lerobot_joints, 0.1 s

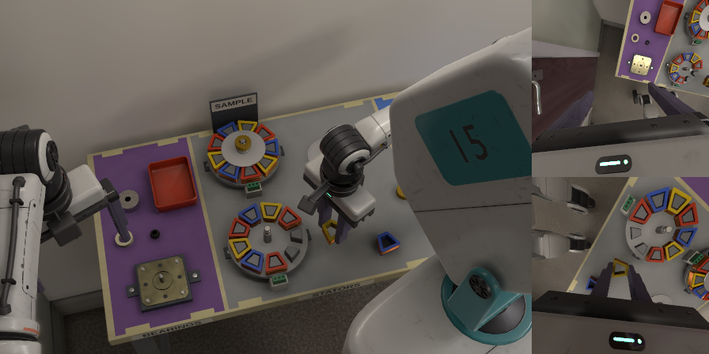R joints 86 27 -98 110 -96 83 -11, 386 -74 62, -1 0 -100, 100 7 -1, 34. L joints 126 53 -113 87 111 -98 31, 480 340 284, 0 0 -100, 0 -100 0, 128. Torso joints 379. Camera -10 344 1140, 44 -30 -85, -57 -82 -1
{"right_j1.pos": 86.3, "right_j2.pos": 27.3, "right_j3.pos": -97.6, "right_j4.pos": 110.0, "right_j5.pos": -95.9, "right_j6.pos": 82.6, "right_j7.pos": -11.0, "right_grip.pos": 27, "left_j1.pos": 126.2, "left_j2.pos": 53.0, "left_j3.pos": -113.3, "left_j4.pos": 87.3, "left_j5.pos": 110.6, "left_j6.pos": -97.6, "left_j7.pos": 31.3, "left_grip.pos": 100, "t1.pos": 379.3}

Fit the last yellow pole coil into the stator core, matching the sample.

{"right_j1.pos": 86.2, "right_j2.pos": 16.9, "right_j3.pos": -97.6, "right_j4.pos": 101.2, "right_j5.pos": -95.4, "right_j6.pos": 81.9, "right_j7.pos": -18.8, "right_grip.pos": 20, "left_j1.pos": 126.0, "left_j2.pos": 53.1, "left_j3.pos": -113.3, "left_j4.pos": 87.6, "left_j5.pos": 110.5, "left_j6.pos": -97.3, "left_j7.pos": 31.4, "left_grip.pos": 100, "t1.pos": 381.9}
